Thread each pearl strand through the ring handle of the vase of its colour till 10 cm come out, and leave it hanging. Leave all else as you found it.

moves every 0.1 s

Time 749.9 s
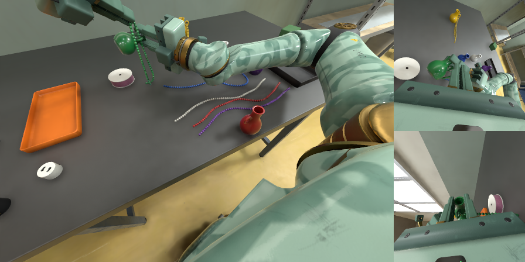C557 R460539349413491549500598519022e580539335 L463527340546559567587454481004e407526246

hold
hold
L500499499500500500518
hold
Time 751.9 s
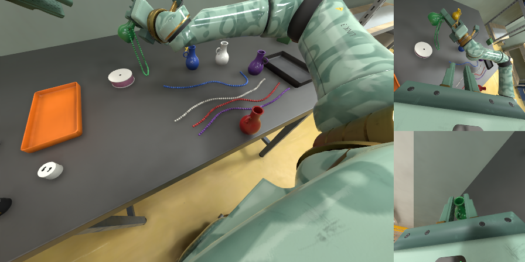C557 R446540381428511568553572545022e559525340 L451516314546559567587454481022e392523227

R477504525508505484500
R476504523508505484500 L501499499
R475506522508504484500
R475507521507504483500
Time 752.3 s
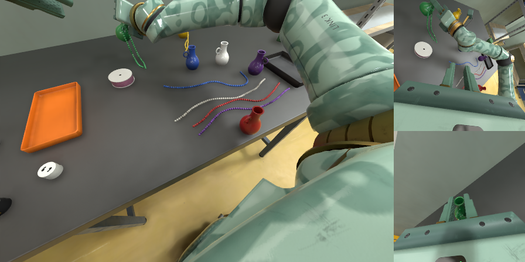C557 R436543391436519575571551548022e543520339 L451516314546559567587454481022e392523227

R476508521507503483500e456488489
R477508520507503483500e456492487
R479509520506503483500
R481511519505503482500
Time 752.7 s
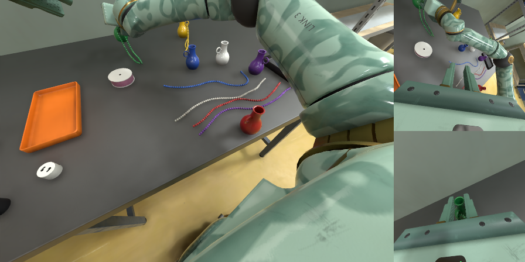C557 R426546400445526579583526549022e525517333 L452515314546559567587454481022e392522227

R483511518506502482500
R486510516505502484500
R488512514504501487500
R492511511502501492500
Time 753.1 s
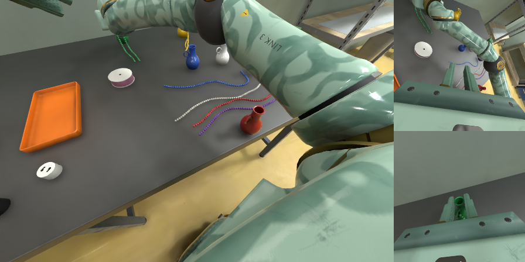C557 R420551408454533583588503548022e508523326 L452515314546559567587454481022e392522227

R495509507
R498504503501500500500
hold
hold
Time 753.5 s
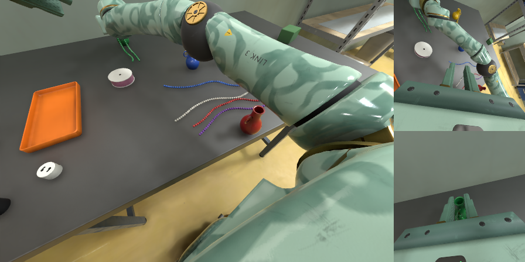C557 R418554410455533583588500547022e503528323 L452515314546559567587454481022e392522227

hold
hold
R501501500500500500532
hold
hold
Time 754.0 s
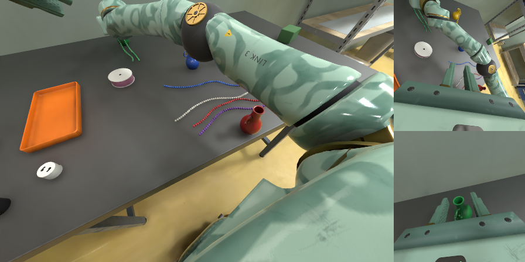C557 R419554410455533583588500547054e503528323 L452515314546559567587454481022e392523227

hold
R501497498
R504493492 L503501500500501501500
R509488484499500500500e525478514 L505502501
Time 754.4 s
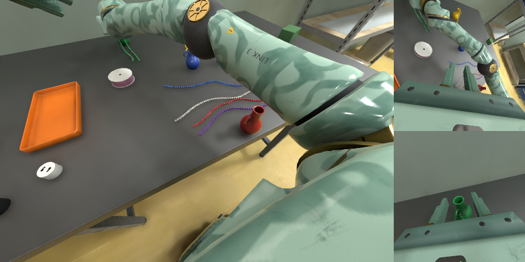C557 R419554409455533583588500547054e505526324 L452515314546559566587455480022e393522227

R514487482495500504500 L508503502501502502500
R517490484490501509500 L509505503501503503500
R518495486486502512500 L510508505501503504500
R519497487484502512500 L511508506501504504500
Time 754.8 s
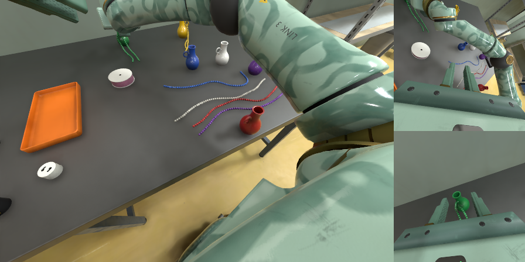C557 R425550402453538580588515545054e518518331 L455518316546560565588458477022e394523230

R520497488484502512500 L514508505501504504500
R520496488484502511500 L515509506501504504500
R520497488484502511500 L516511507501505505500
R521497488484503511500 L515511507501505505500
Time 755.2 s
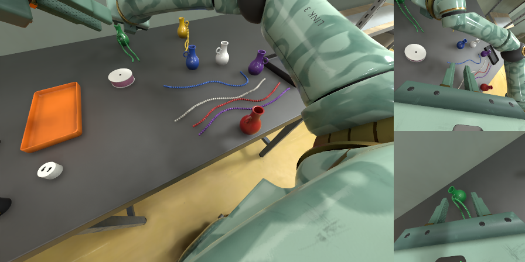C557 R434549398448547572585538536054e531515335 L461523319546562563588464470022e397523234

R522497488483504510500e528492504 L516510507501505504500
R522497487483504510500e527492503 L516510507501505504500
R522497487483504510500 L516511506501505504500
R523498488483504509500 L515511506501504504500
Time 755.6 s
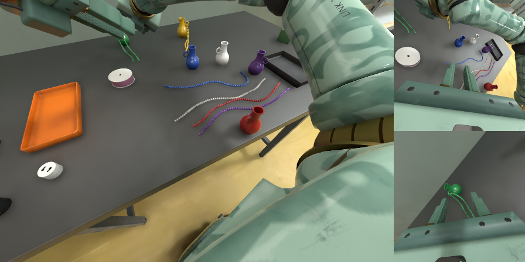C557 R442549394446554564580555522054e543512337 L467527322547564561588469464022e400524239

R523497488483505508500 L515511507501504504500
R523497487483505508500 L516511507501505504500
R523497488483505508500 L516511507501505504500
R523497488482506508500 L515511506501504504500
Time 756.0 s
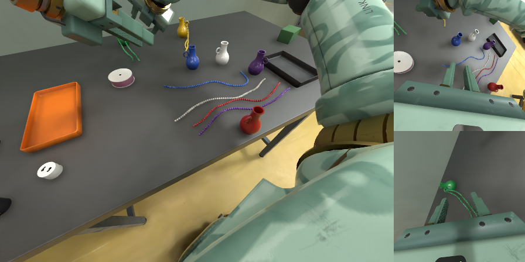C557 R452547388442562553573569499054e554512337 L474532325547566558587475457022e405524243

R524497488482506507500 L515511506502504504500
R523497487483506506500 L515512506501505504500
R523497488482506506500 L515512507501505504500
R523497488482507506500 L515512507501505503500
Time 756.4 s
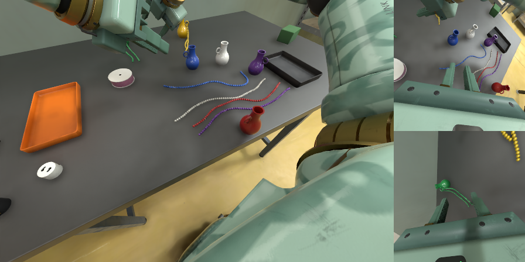C557 R462547383441568543564572474054e564513336 L480538328547568556585481451022e409525247

R523498488482507505500e520498495 L515512506501505503500e507503505
R523498488482507504500 L514512506501505504500e511505509
R523498488482507504500 L514512506502505504500e512506510
R523498488482508503500 L515513506501505504500
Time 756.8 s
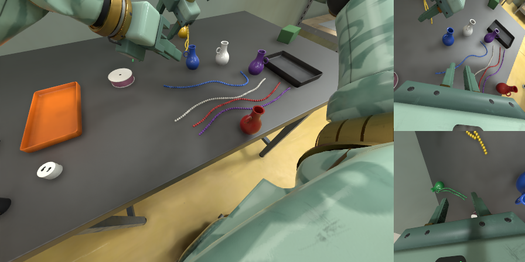C557 R472546379440574531555566450054e573513334 L486543331548570553582486444022e414527251

R522498488482508503500 L514513506501504504500
R521498488482508503500 L514513506501505503500
R521499489483508502500 L514513506501505503500
R521499489482508501500 L513514506501505504500
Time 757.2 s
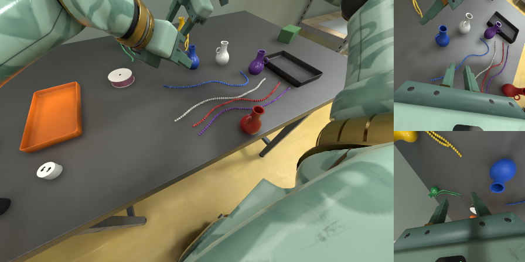C557 R481545374440578520545553428054e580514332 L492549334548572550578491438022e419528254

R520499489482508501500 L513513505502505504500
R520500489482509500500 L513513505502505503500
R519500490483509500500 L511513505501505503500
R518499490483509499500 L510512504501505503500
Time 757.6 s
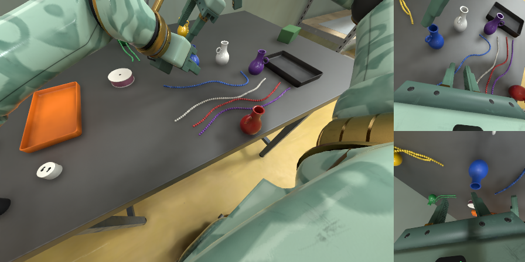C557 R489545370441581508534533412054e585515331 L497555337548573548573496432022e424530257

R518500490483509499500e506508500 L509509503501504503500
R516500490483509498500e505509500 L507508502501503502500
R516501490483509498500 L506507502501503502500
R514501490484508497500 L504506501
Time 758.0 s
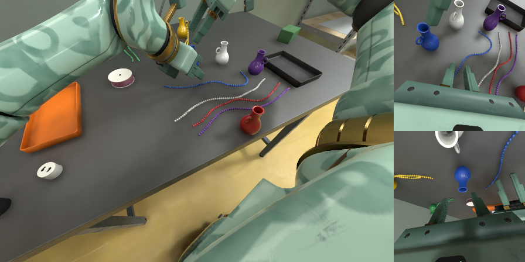C557 R496546366443582496522510403054e588518330 L500559338548575546570499428022e427532259

R510500494489505498500 L503502500500501501500
R504500497495502499500
hold
hold
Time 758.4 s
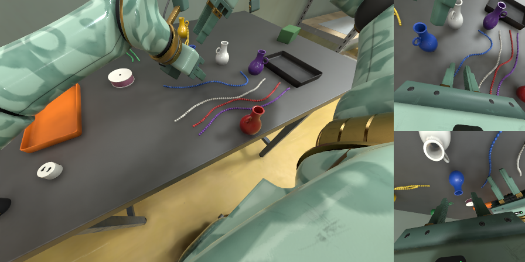C557 R499546364444583490517500401054e588518330 L501560338548575546569500428022e428532259

R496505500500495500500 L499507500501501500497
R492511501501491500500 L499514501
R489516500501491500500 L499517501500501500500
R489516497501493500500 L500514501
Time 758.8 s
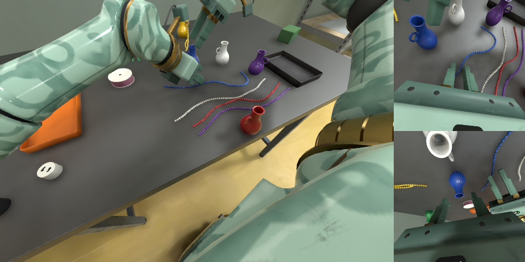C557 R496551365446583485526500403054e585519331 L500565339548575545568500427019e428535259

R491514497500496500500 L501509499
R493510498500498500500 L501505499
hold
R500501499
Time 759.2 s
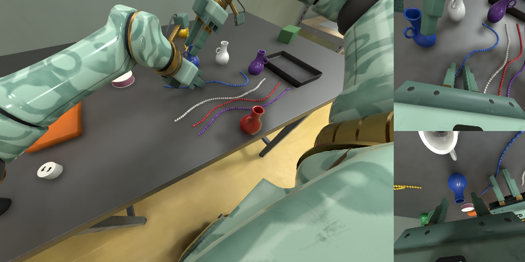C557 R493555364447583483530500405054e583520333 L501567339549575546568500427019e428536259

hold
hold
R500499499500500500460 L500501499500500500481
R500499499500500500460
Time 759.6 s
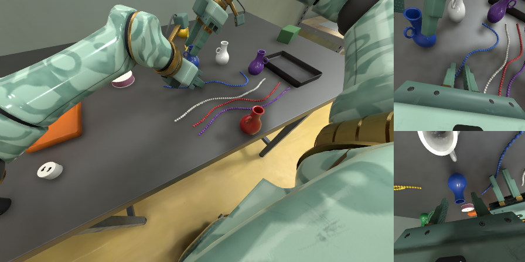C557 R493555364446583483530500405043e583520333 L500567339549574546568500427008e428537259

R500499499500500500460
R500499500500500501490
R500499500500500501490
R500499500500500500490
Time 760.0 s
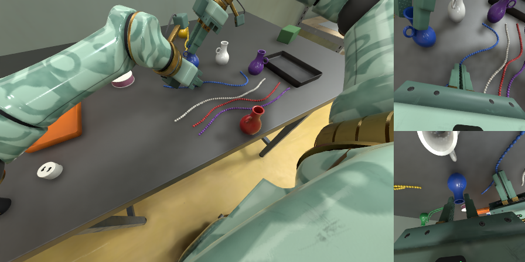C557 R493555364446582483530500405024e583520333 L500567339549574546568500427003e427537259

hold
hold
hold
hold
R501495498 L499490499498499499500
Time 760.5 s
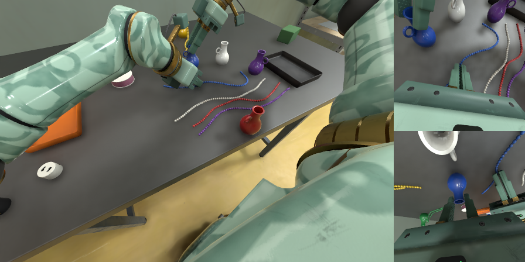C557 R493555364446583483530500405024e583520333 L500567339549574546568500427003e427537259

R500490497501500501500 L495478498496497498500
R499487496502497504500 L485464494495493495500
R497487495504494506500 L475458490494489492500
R496489495504493507500 L467457488493488491500
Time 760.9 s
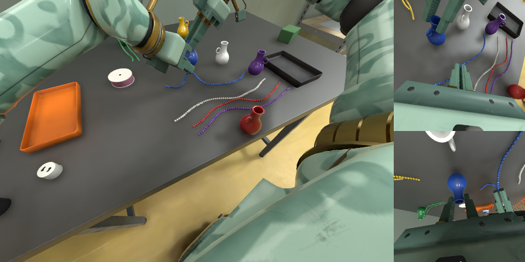C557 R492551362442580483535506407024e584520332 L493552336550574546576489436003e423530256

R495490494505492508500 L464458488493488491500
R494491493505492508500 L462459487493488491500
R493492492505493508500 L462460486493488490500
R492494491505494508500 L464458487492488490500
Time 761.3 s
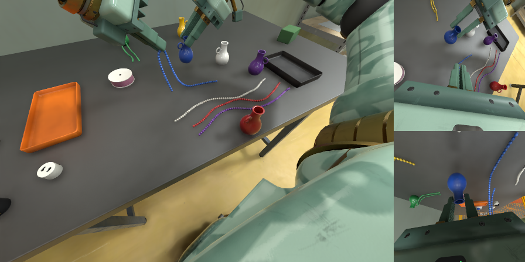C557 R489548360435574482544516412024e585522332 L477535331551571548583472452003e413524249

R491495490505493508500 L468455489492488490500
R491495490505493508500 L477454492492488490500
R491496489506493508500 L487458495492488490500
R490497489506494508500 L495469498494491493500
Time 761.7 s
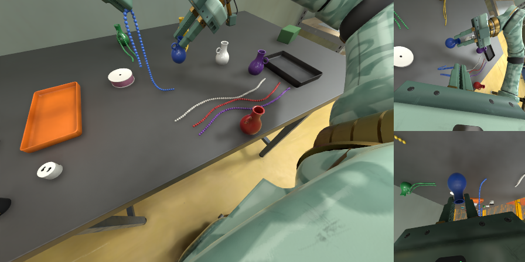C557 R485546355429568480550529418024e587524332 L468517328553569548585455471003e410515245

R490497489506494508500 L499481499497495496500
R490498488506494508500 L500490500
R489498488506494508500 L500493500500499499500
R489498488506495508500 L501494500
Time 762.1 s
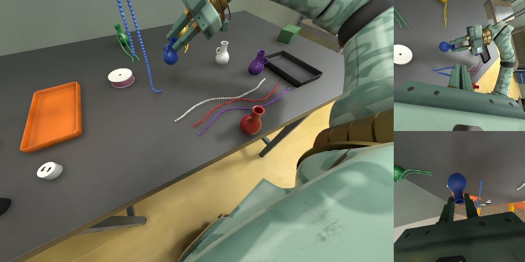C557 R480546351423561479553542426024e587526332 L468513328554569549584452475003e411512245

R490499488506495508500 L500494499
R490499487507495509500 L500494499
R490499487507495508500 L501494499
R491499488507495508500 L501495499
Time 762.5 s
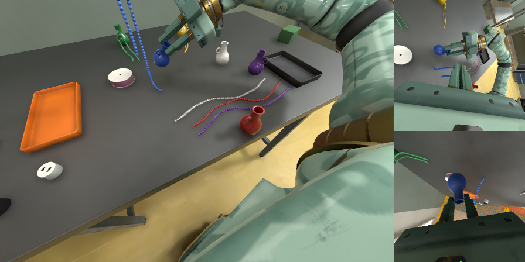C557 R475546346418554479552554434024e588528332 L468511328554569549584452475003e412510245

R491500488507495508500 L501495499
R492500488507495508500 L500494499
R492499487507496508500 L500491499
R494500488507496509500 L501483499
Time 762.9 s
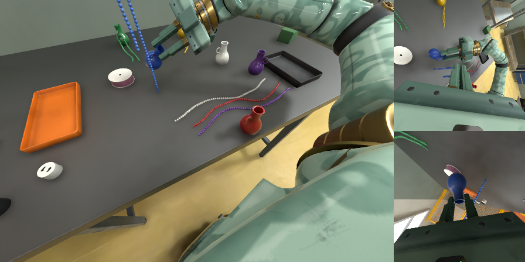C557 R471546341414546479549567444024e589530331 L468508328554569549584452475003e413509245

R495500488507496509500e504502498 L501473500
R496499489507496508500 L501460500
R497499489508497508500 L501451499
R499500489508497508500 L500449499
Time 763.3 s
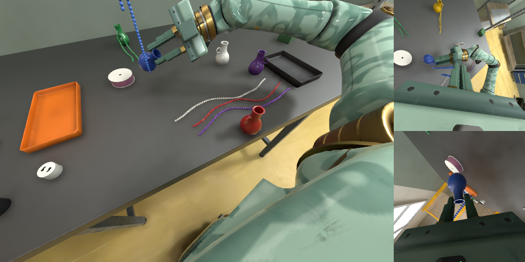C557 R470547336410537478543578455024e590532331 L468491328554569549584452475003e422498245

R501499490508497508500 L501455500
R503499491508497508500 L500469501
R504499491507497508500 L500483500
R505499491507497508500 L500493500
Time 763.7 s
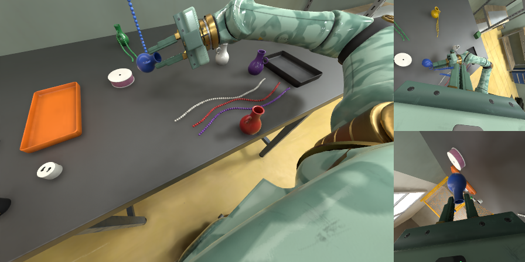C557 R471547333407529478535587466024e593534329 L468479328554569549584452475003e437488245

R505499493506498506500
R504499496504499504500 L500499499
R502499498
hold
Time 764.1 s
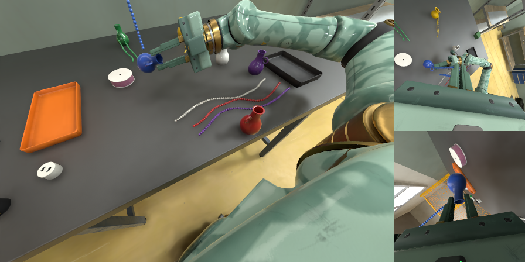C557 R472547331406526478531590470024e595536328 L468479328554569549584452475003e438487245

hold
hold
hold
hold
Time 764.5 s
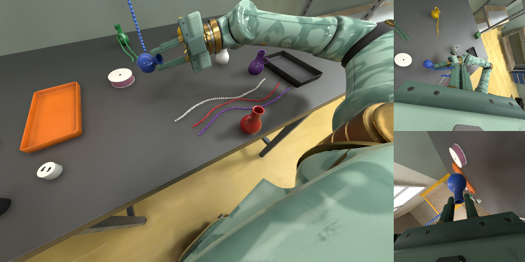C557 R472547331406526478532590470024e595536328 L468479328554569549584452475003e438487245

hold
hold
hold
hold
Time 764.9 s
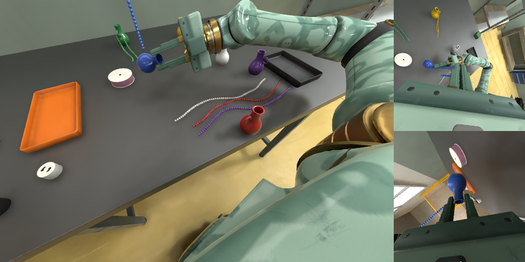C557 R472547331406526478532590470024e595536328 L468479328554569549584452475003e438487245

hold
hold
hold
hold
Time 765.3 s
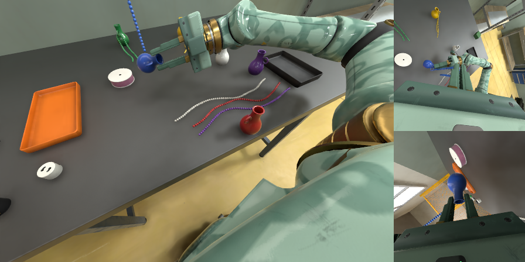C557 R472547331406526478532590470024e595536328 L468479328554569549584452475003e438487245

hold
hold
hold
hold
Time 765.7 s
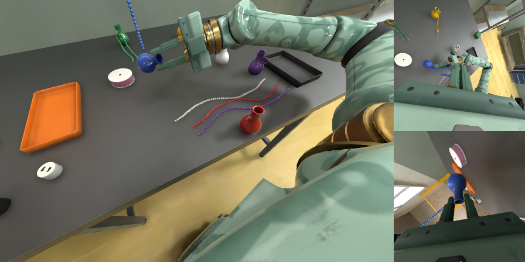C557 R472547331406526478532590470024e595536328 L468479328554569549584452475003e438487245

hold
hold
hold
hold
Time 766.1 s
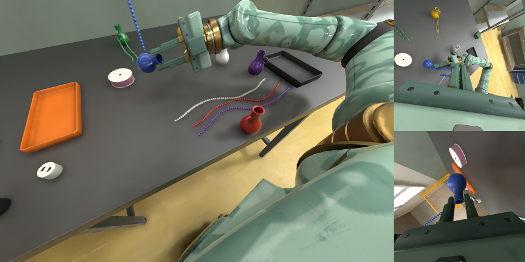C557 R472547331406526478532590470024e595536328 L468479328554569549584452475003e438487245

hold
hold
hold
hold
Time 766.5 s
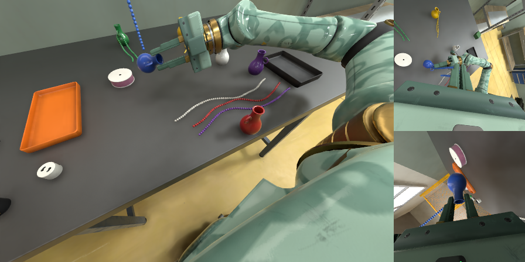C557 R472547331406526478532590470024e595536328 L468479328554569549584452475003e438487245

hold
R499499499 L501503499
L501508499
L500511499
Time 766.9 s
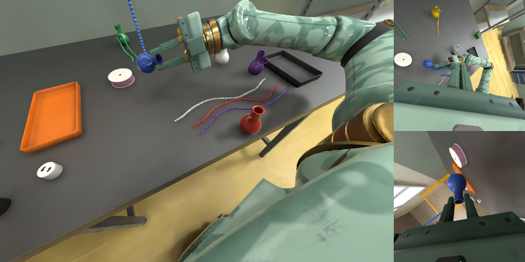C557 R472547331406526478532590470024e595536328 L468482329553569549584452475003e435489245

L500511499
R500498499 L500507499
hold
hold
